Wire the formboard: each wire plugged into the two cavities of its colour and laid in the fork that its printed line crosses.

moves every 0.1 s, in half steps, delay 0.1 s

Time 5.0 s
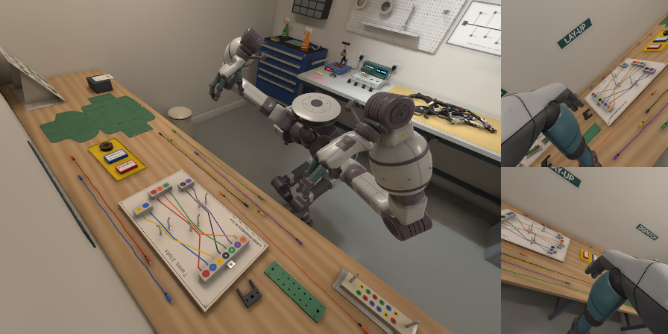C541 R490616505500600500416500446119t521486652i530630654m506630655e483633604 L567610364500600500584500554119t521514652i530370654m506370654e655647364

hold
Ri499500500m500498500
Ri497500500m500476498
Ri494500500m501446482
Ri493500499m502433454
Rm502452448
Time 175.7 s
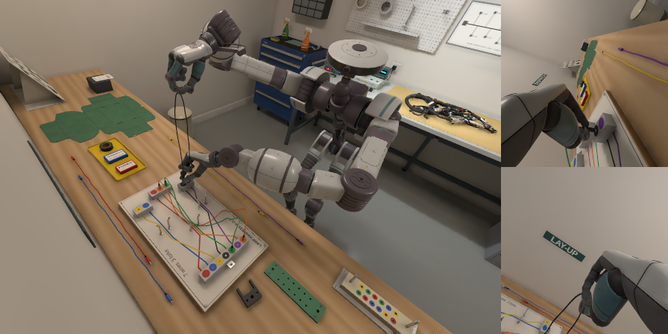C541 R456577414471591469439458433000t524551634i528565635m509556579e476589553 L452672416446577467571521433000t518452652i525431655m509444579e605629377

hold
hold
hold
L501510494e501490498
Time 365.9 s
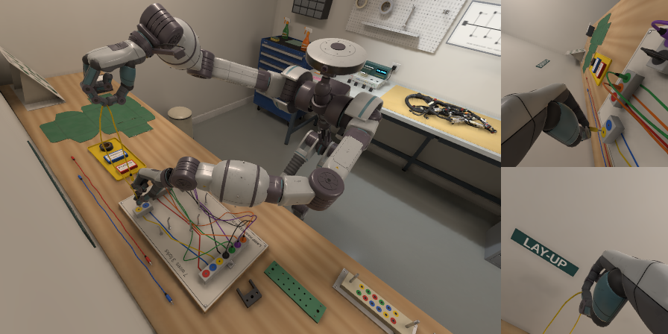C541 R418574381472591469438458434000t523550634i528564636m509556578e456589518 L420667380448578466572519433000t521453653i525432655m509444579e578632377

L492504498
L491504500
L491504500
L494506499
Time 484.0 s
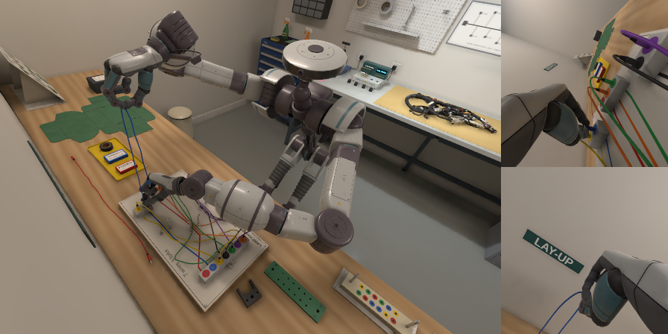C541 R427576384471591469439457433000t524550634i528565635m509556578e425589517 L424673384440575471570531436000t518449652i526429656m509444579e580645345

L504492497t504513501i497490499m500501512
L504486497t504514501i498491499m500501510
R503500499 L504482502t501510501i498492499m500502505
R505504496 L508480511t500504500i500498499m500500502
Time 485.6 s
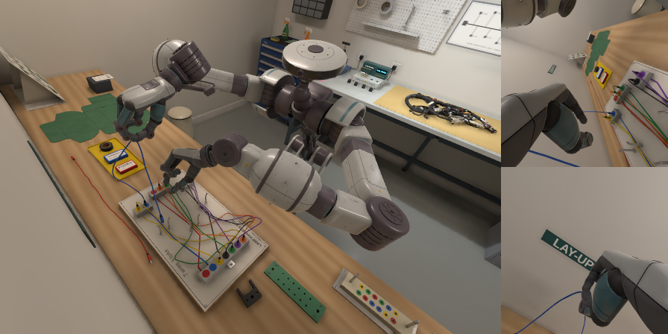C541 R439589367471591469439458433000t524550634i528565635m509556578e427592501 L455634372451579463573513432010t522463653i523421654m509445593e603617337

hold
hold
hold
R500500500
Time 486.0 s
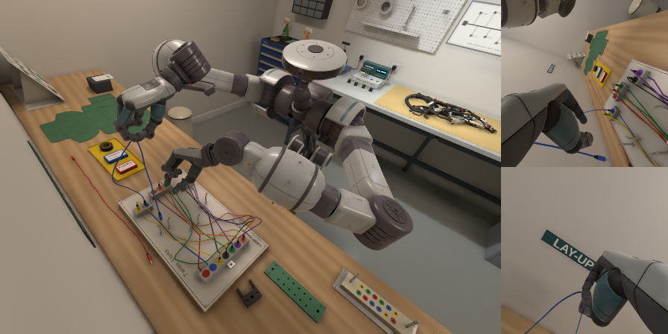C541 R439589367471591469439458433000t524550634i528565635m509556578e427592501 L456633371452579462573512432010t522463653i523421654m509445593e603616337

hold
hold
hold
hold
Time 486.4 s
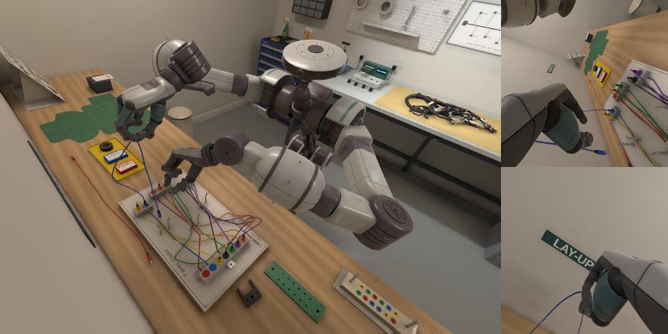C541 R439589367471591469439458433000t524550634i528565635m509556578e427592501 L456633371452579462573512432010t522463653i523421654m509445593e603616337

hold
hold
hold
hold
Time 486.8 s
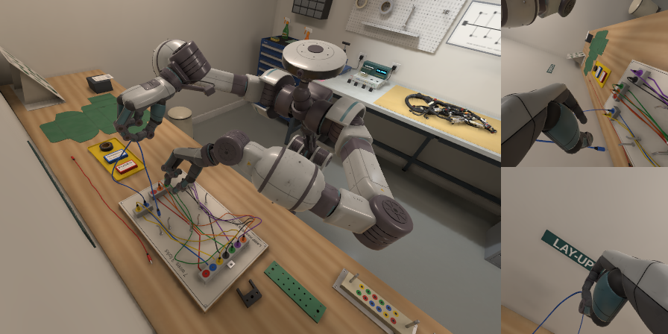C541 R439589367471591469439458433000t524550634i528565635m509556578e427592501 L456633371452579462573512432010t522463653i523421654m509445593e603616337

hold
hold
hold
hold
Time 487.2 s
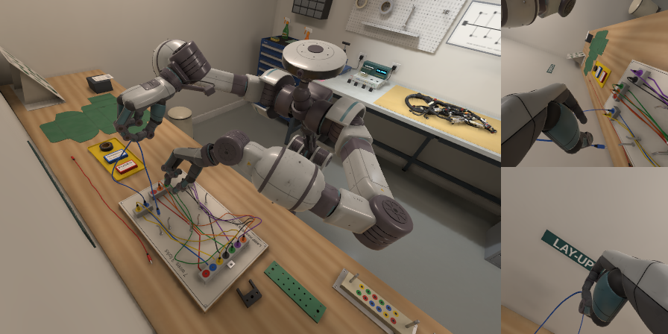C541 R439589367471591469439458433000t524550634i528565635m509556578e427592501 L456633371452579462573512432010t522463653i523421654m509445593e603616337

hold
hold
hold
hold
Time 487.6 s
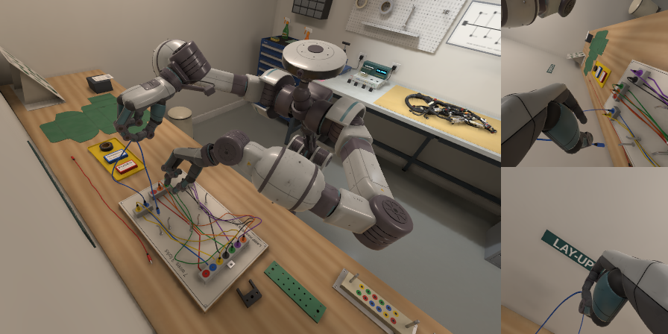C541 R439589367471591469439458433000t524550634i528565635m509556578e427592501 L456633371452579462573512432010t522463653i523421654m509445593e603616337

hold
hold
hold
hold
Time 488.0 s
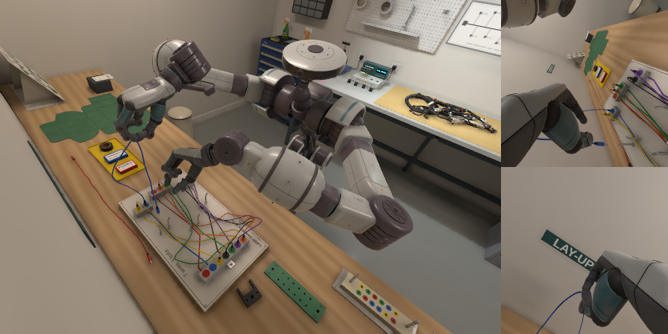C541 R439589367471591469439458433000t524550634i528565635m509556578e427592501 L456633371452579462573512432010t522463653i523421654m509445593e603616337

hold
hold
L497512494
L491526486
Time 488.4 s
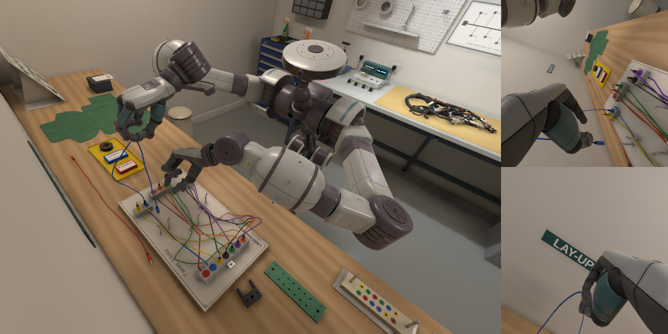C541 R439589367471591469439458433000t524550634i528565635m509556578e427592501 L456634371452579462573512432010t522463653i523421654m509445593e603616337

L479550471
L467562460e487528502
L464556456e485524503
L468534462e485514503
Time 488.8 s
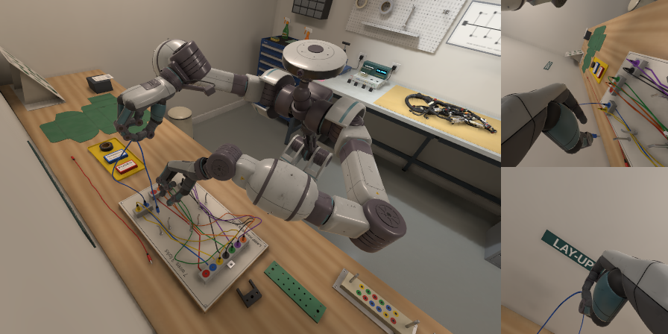C541 R439589367471591469439458433000t524550634i528565635m509556578e427591501 L450644363452579462573512432010t522463653i523421654m509445593e601622337

L476516476
L485504485
L491498491
L493498492t500499500
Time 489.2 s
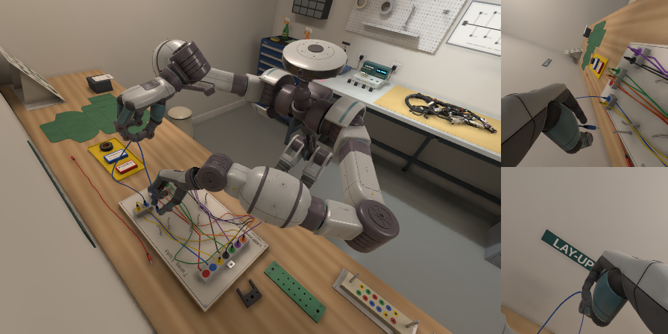C541 R439589367471591469439458433000t524550634i528565635m509556578e427591501 L446647360452579462573512432010t522463653i523421654m509445593e598623338

L495500493t500495500i501503501
Li500503501
L498500499t499496500i500504500
Lt500499499i500503499
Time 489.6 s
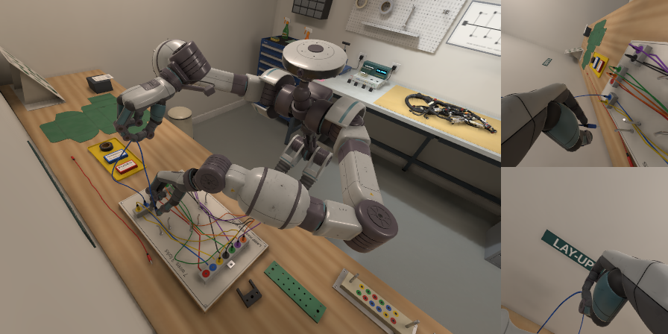C541 R439589367471591469439458433000t524550634i528565635m509556578e427591501 L446647359452579462573512432004t522459653i523423655m509445593e598623338

Lt500494498i501507498m500500498
Lt500498500i500503500m500500501
Li500502501m500500501
Lt500500501i500501501m500500501
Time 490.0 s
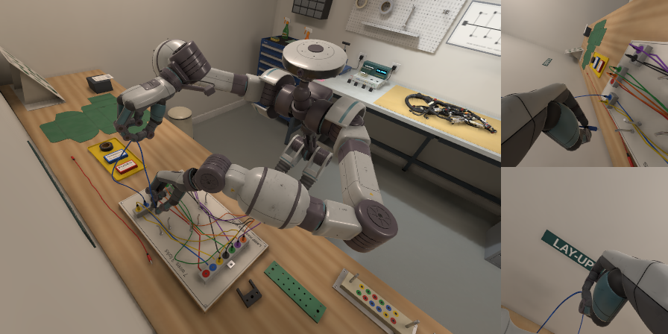C541 R439589367471591469439458433000t524550634i528565635m509556578e427591501 L445647359452579462573512432000t521456653i524428655m509445593e597623338

Lt500497500i501504500
Lt500496500i501506500
Lt500496500
Lt500496499i500505498m500500499
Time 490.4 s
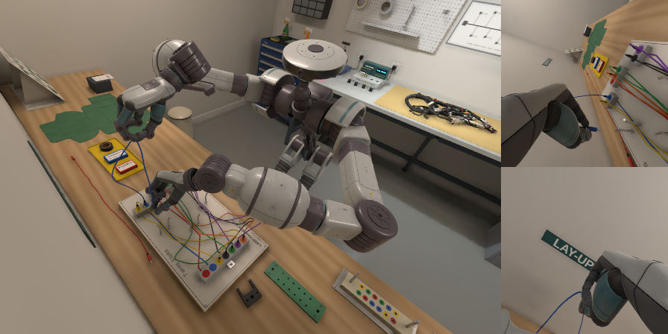C541 R439589367471591469439458433000t524550634i528565635m509556578e427591501 L445647359452579462573512432000t521454653i525431656m509445593e598623338

Lt501488497i502512496m500500496
Lt502483494i503517493
Li503517494m500500496
Lm500500496
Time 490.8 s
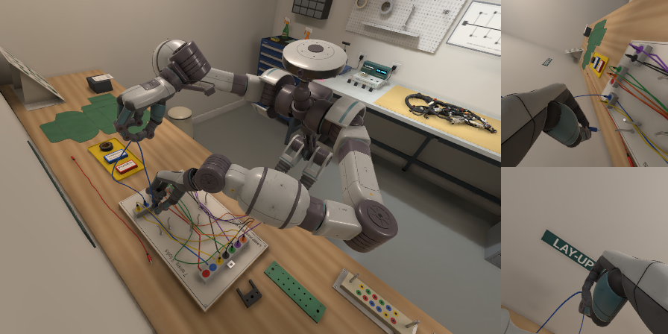C541 R439589367471591469439458433000t524550634i528565635m509556578e427591501 L445647359452579462573512432000t521453653i525432655m509445589e598623338

Lm500500496
Lm500500496
hold
Lm500500496
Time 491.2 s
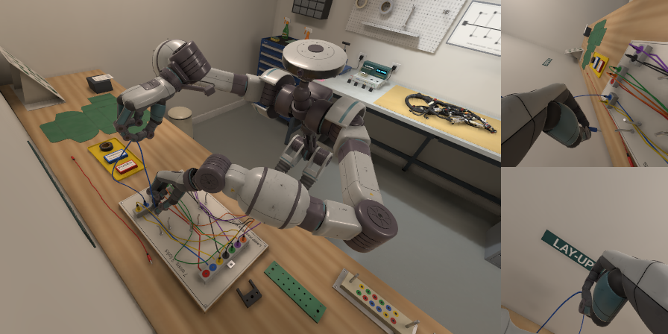C541 R439589367471591469439458433000t524550634i528565635m509556578e427591501 L445647359452579462573512432000t521453653i525432655m509445584e598623338

R503502499 L503500499
R510506494501500498500 L514498491502500501500m500500496
R521514486505500496500 L532498483
R543528471508500493500 L564496466503498504500
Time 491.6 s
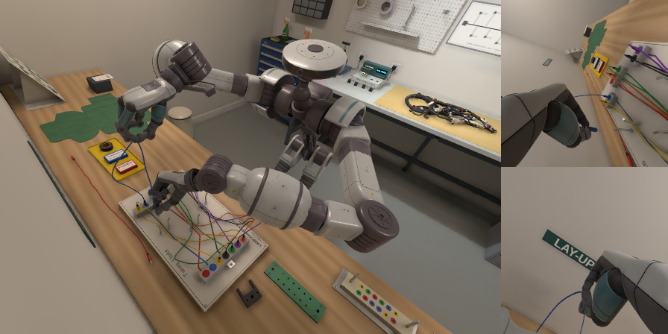C541 R440590366472591470438459433000t524550634i528565635m509556578e427591499 L448646357452579462573512433000t521453653i525432655m509445580e601623337

R563540459512500490500 L592494451503500504500m500499499e600504490
R577548448513502489500 L612494439504500505500e621502494
R581550446514502487500 L621492435e629506501
R583552447515500485500 L622492433505500503500e630506508
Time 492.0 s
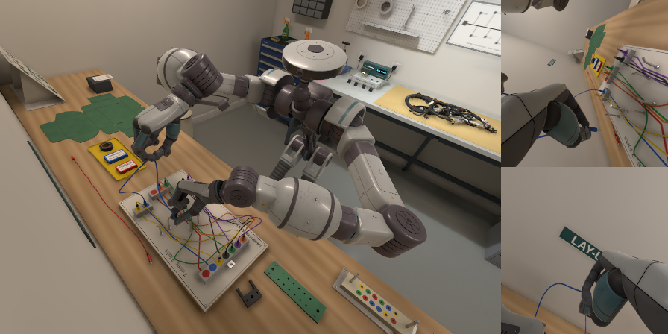C541 R455600356480595478435470430000t524550634i528565635m509556578e432591485 L469645346449578464573516433000t521453653i525432655m509444579e624625336

R580556448516500486500 L619492434505500503500e624506514
R577550448516500488500 L611492428e610504518
R570546454513500489500 L603496421502500501500e593504520
R543530471506500492500 L582512431e574506519
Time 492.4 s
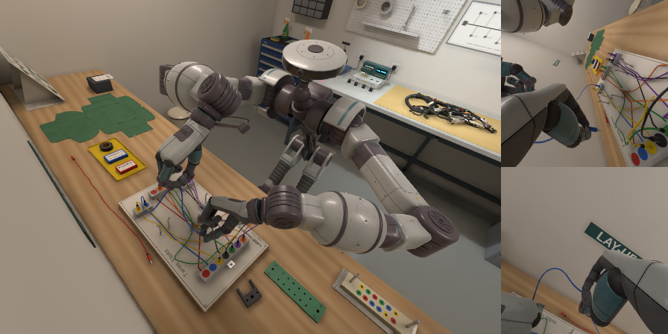C541 R472610346489599489433484428000t524550634i528565635m509556578e439593469 L493643331448578465572519434000t521453653i525432655m509444579e647626339

R514520491 L556534450
R496530503 L524558476
R495552504 L504570493
R497560501 L495576502
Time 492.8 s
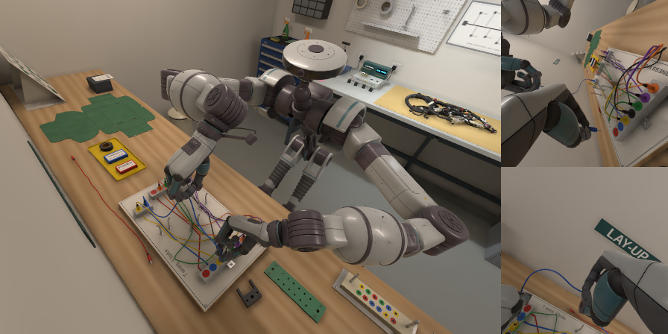C541 R474618346490599490433486427000t524550634i528565635m509556578e439596467 L500653325448578466572519433000t521453653i525432655m509444579e654630342

R499554497 L494568503e499516502
R501538498 L486546513
R502522501 L480526521
R499510502 L477514526
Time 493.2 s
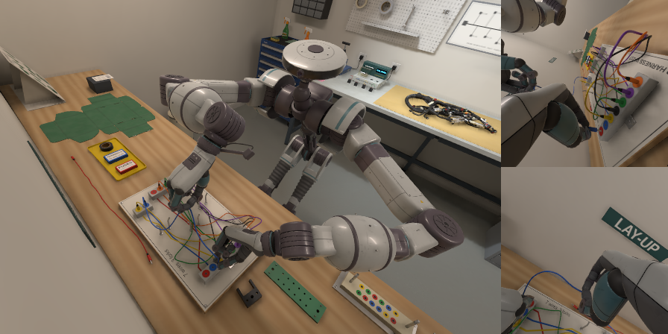C541 R474626345490599490433486427000t524550634i528565635m509556578e438601468 L497664327448578466572519434000t521453653i525432655m509444579e653633342

R499510502 L480510521
L488504510
hold
hold
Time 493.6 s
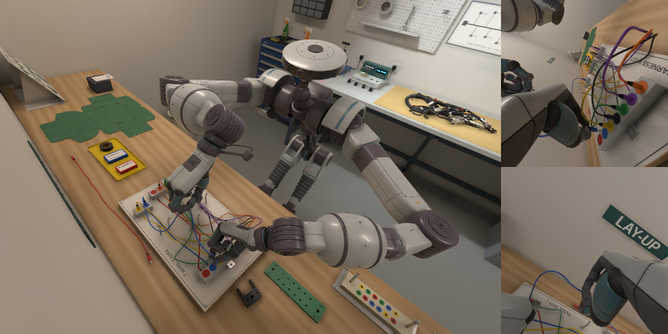C541 R473627345490599490433486428000t524550634i528565635m509556578e438601468 L495665330448578465572519434000t521453653i525432655m509444579e651633341

hold
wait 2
L506506497
L514510496
L509510496
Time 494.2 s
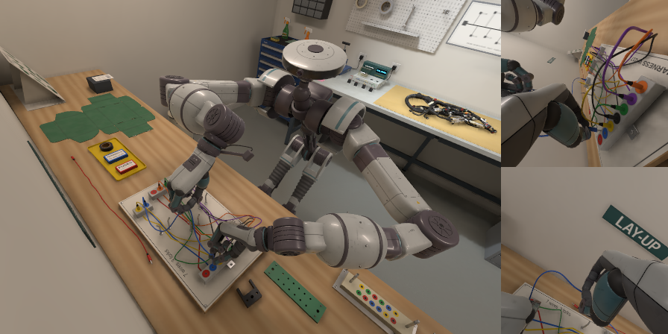C541 R473627345490599490433486428000t524550634i528565635m509556578e438601468 L495666329448578465572519434000t521453653i525432655m509444579e652634342

L499506497
L492506498
L492506498
L492506498
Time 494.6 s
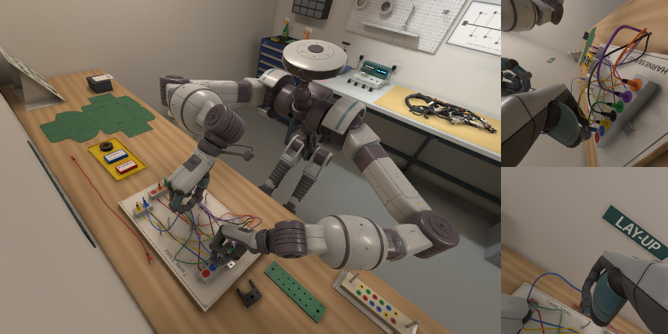C541 R473627345490599490433486428000t524550634i528565635m509556578e438601468 L495667329448578466572519434000t521453653i525432655m509444579e651634341

L494504499
L497504501
L502506501
L504506502
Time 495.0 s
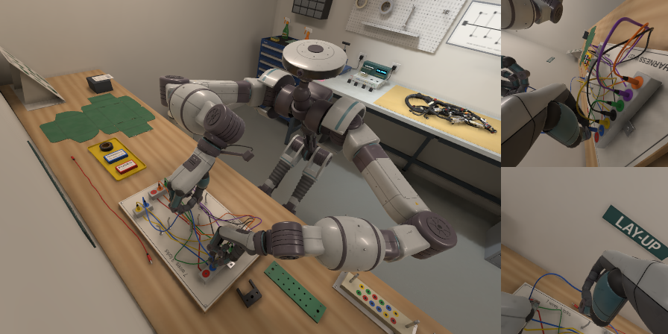C541 R474627345490599490433486427000t524550634i528565635m509556578e438601468 L494668329448578465572519434000t521453653i525432655m509444579e651635341

L504502502
hold
hold
hold
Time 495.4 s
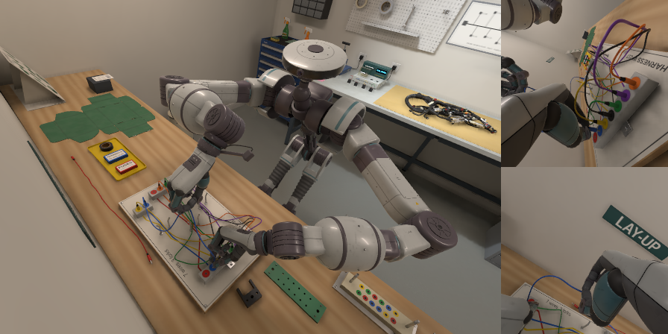C541 R474627345490599490433486427000t524550634i528565635m509556578e438601468 L495669329448578465572519434000t521453653i525432655m509444579e651635342

hold
hold
L501506498502500501500t502483495i503517494
L501510498
L501514498503500504500
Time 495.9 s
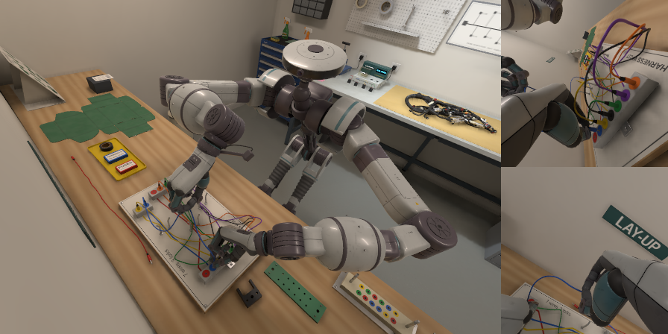C541 R474627345490599490433486428000t524550634i528565635m509556578e438601468 L495670329448578466572520434000t521452653i525432656m509444579e651635342

L501516498503500504500
L501518498505500503500t502483494i502519493
L502520496504500502500
L502522496504500502500
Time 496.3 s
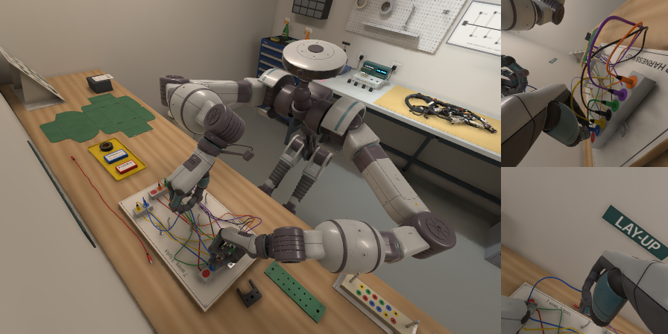C541 R474627346490599490433486428000t524550634i528565635m509556578e438601468 L495671329445577468572523434000t519452653i524432656m509444579e652637342

L502522496504500502500
hold
hold
hold
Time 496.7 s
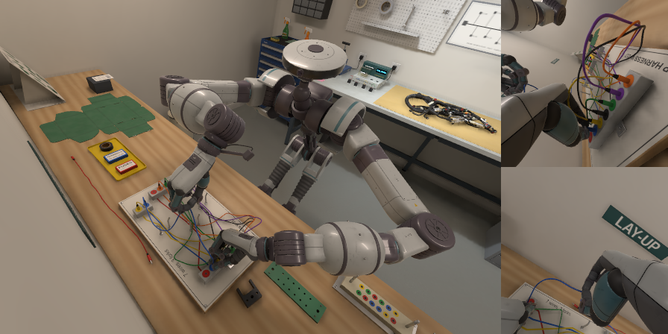C541 R474627346490599490433486428000t524550634i528565635m509556578e438601468 L495672329444577469571525434000t518451653i524431656m509444579e653638343

L499518497e500498500
L499522497e500498500
hold
hold
hold
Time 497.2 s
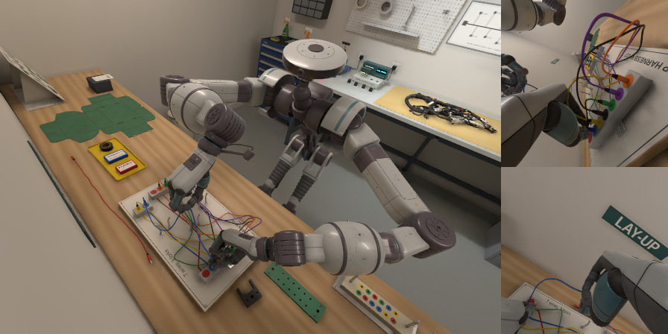C541 R474627346490599489433486428000t524550634i528565635m509556578e438601468 L495673329444577469571525434000t517451652i524431656m509444579e653638343

L502516496
L503510499t505491497i502512495m500501503
L503504499t504503500i500500498m500500507
R501502494 L503500499t504511501i499491499m500503511
R509508482503500499500 L503494499t504513501i499490500m500501506
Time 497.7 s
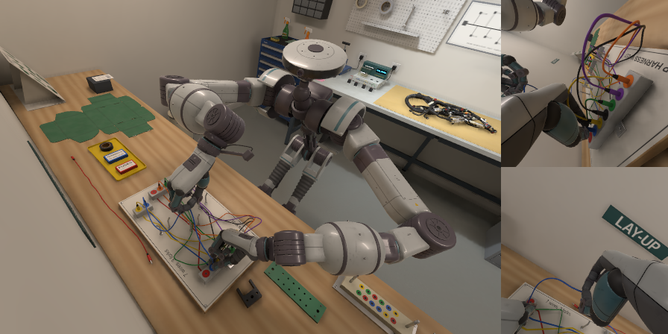C541 R473627345490599490433486428000t524550634i528565635m509556578e438601468 L495673329444577469571525434000t519452652i524429655m509445584e653637343

R521518466504500497500 L504488502t502512501i499490500m500500503
R538538437507500495500 L510482507t500505500i499496500m500500503
R552554412509500491500 L517474516t500501500i500499500m500500503
R551558409508500493500 L532454529t500499500i500501500m500500503
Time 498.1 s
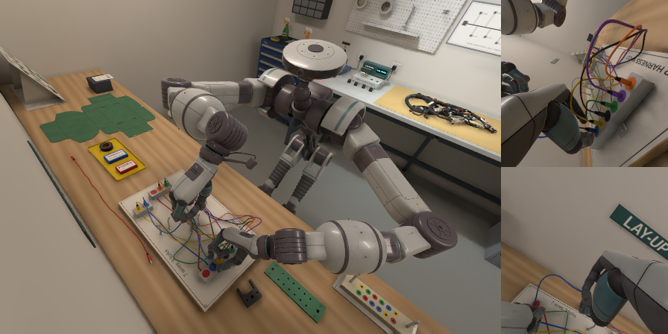C541 R479633336493600494432491427000t524550634i528565635m509556578e446603456 L497670330445577469571525435011t521465653i523420655m509446590e655636343

R541554427506500494500 L551434541t500499500m500499502
R522546462 L571416538e568456521
R505536491 L581408532e574454526
R494518503 L576406536497502496500e564456525
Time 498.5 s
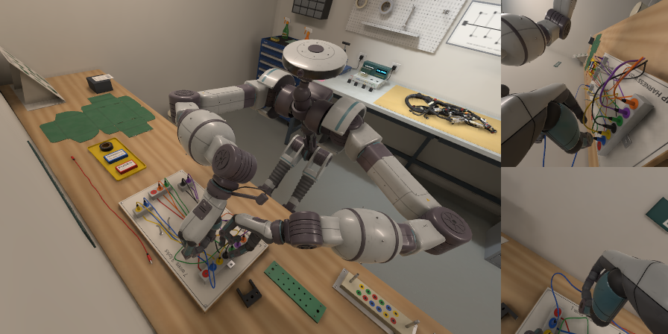C541 R486643324497600498432497427000t524550634i528565635m509556578e452607447 L508656337445577468572525435010t521464653i523420655m509446593e668628347

R496508503 L560412548494502490500e547460518
L534428559492500489500
L510446562491500486500
L498468551492502489500
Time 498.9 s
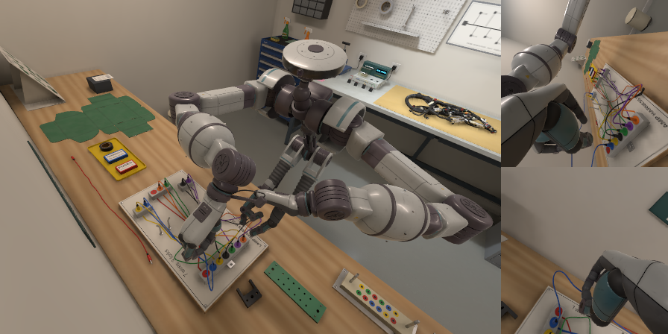C541 R486645324497600497432496427000t524550634i528565635m509556578e452608448 L519639347449578465573518434010t521464653i523421655m509446593e673621349

L495480531495500493500
L499492515
hold
hold
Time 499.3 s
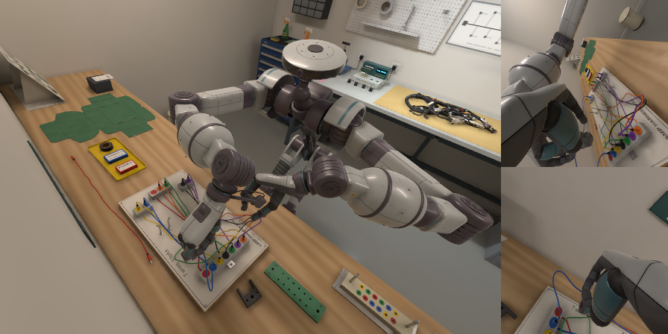C541 R485645324497600497432496427000t524550634i528565635m509556578e452608448 L519635353452579462573512433010t521464653i523421655m509446593e670620347

hold
L507500490
R499502502 L523500478
R502506513 L546500456
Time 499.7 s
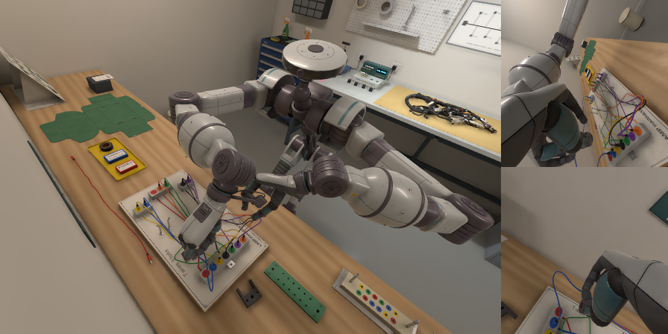C541 R485645324497600497432496427000t524550634i528565635m509556578e452608448 L520635352452579462573512433010t521464653i523421655m509446593e673620348

R506512528 L563500441
R506520540 L567500438
R502528544 L560498448
R492536541 L541500461
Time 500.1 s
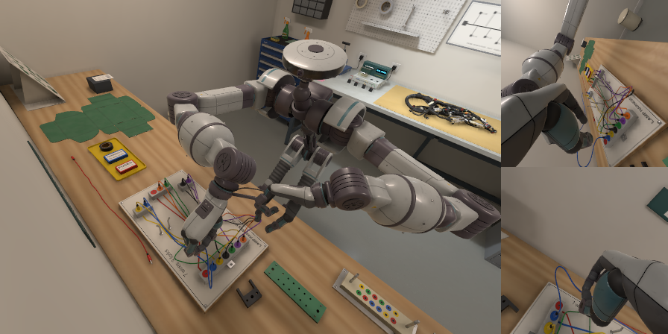C541 R487648330497600497432495427000t524550634i528565635m509556578e447610453 L532635340452579462573513433010t521464653i523421655m509446593e684619355

R487538534 L525500475
R485534524 L511502488
R489526517
R494512511
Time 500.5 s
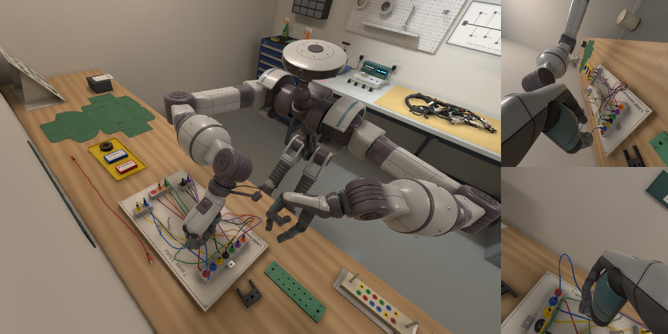C541 R484655337497600497432496427000t524550634i528565635m509556578e443614458 L537635336452579462573512433010t521464653i523421655m509446593e687619357

hold
L500500500
R501500498
hold
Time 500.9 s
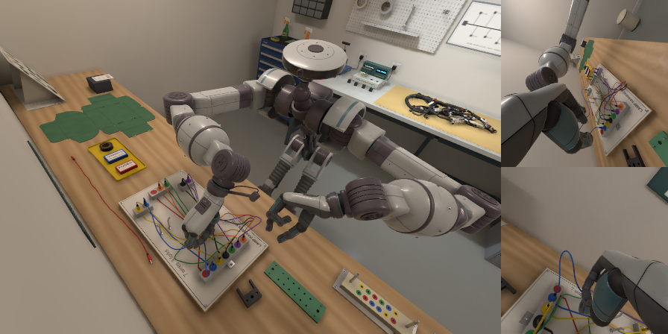C541 R484656338497600497432496427000t524550634i528565635m509556578e443614458 L537635336452579462573512433010t521464653i523421655m509446593e687619357

hold
hold
L508500493
L515500485
L518500483
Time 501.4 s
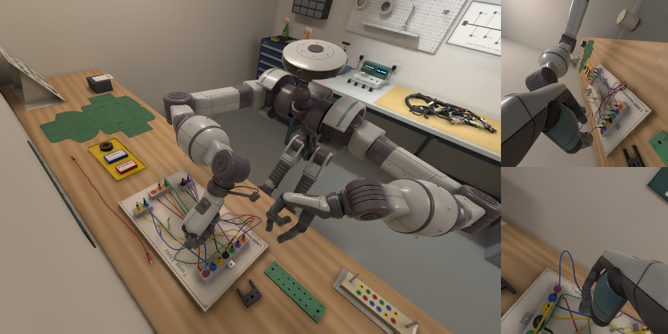C541 R483656338497600497432496427000t524550634i528565635m509556578e443614458 L538635335452579462573512433010t521464653i523421655m509446593e688619357

R501498498 L517500484
R503490490
R506478480
R512464470 L500500500
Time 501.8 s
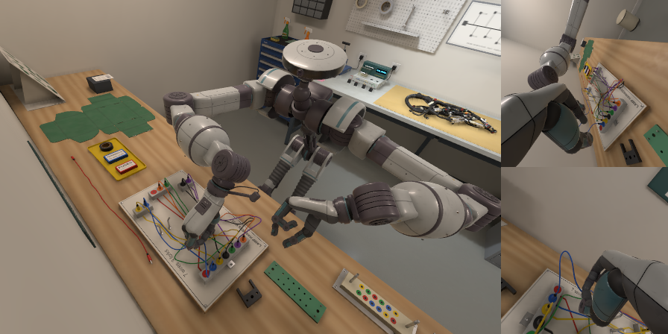C541 R484655336497600497432496427000t524550634i528565635m509556578e444613456 L541635333452579462573512433010t521464653i523421655m509446593e689619358

R514458465
R521458473
R525466491
R531484519
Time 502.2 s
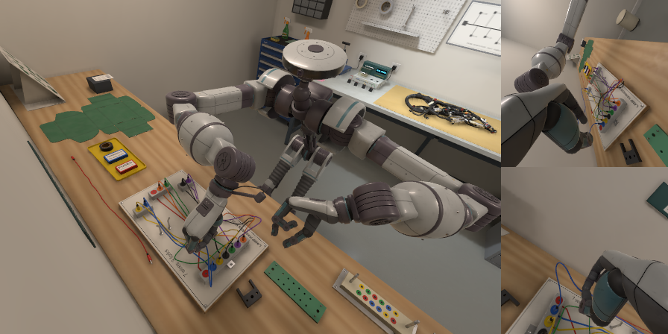C541 R488647330497600497432496427000t524550634i528565635m509556578e449608451 L541635332452579462573512433010t521464653i523421655m509446593e689619358

R530502541
R527514551
R522518552
R511522547
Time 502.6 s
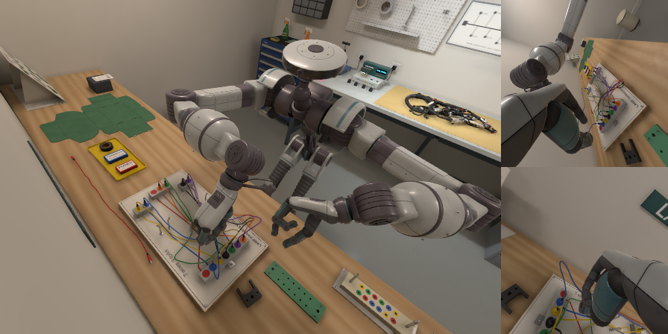C541 R494647338497600497432495427000t524550634i528565635m509556578e446609455 L541635333452579462573512433010t521464653i523421655m509446593e689619358

R500524538
R495524531
R492518523
R496510512
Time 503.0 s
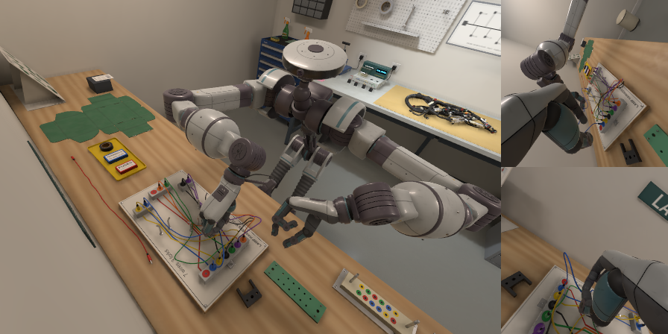C541 R494652346497600497432496427000t524550634i528565635m509556578e442611459 L541635333452579462573512433010t521464653i523421655m509446593e689619358

R500504504
hold
R500500500
hold
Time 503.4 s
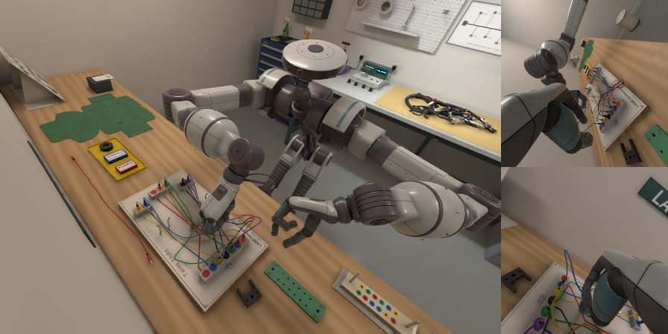C541 R494652347497600497432496427000t524550634i528565635m509556578e442612460 L541635333452579462573512433010t521464653i523421655m509446593e689619358

hold
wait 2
R496510512
R494520524
R490530531
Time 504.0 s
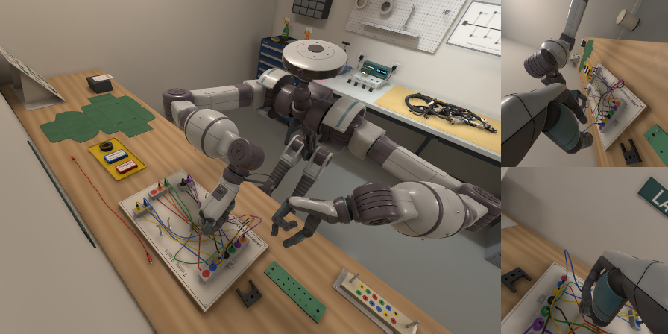C541 R493654349497600497432496427000t524550634i528565635m509556578e441613462 L541635332452579462573512433010t521464653i523421655m509446593e689619358

R488534532
R483540527
R483540523
R483538518
